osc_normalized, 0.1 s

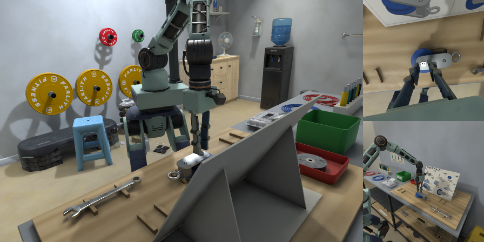R 557 18 94, 0 0 -100, 53 -85 0, 27. Base. Camera 1168 -242 424, -89 29 -35, 32 95 -4

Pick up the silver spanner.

[0.005, -0.028, 0.050, -0.002, -0.030, 0.105, 0.60, 0.000, 0.000, 0.000]
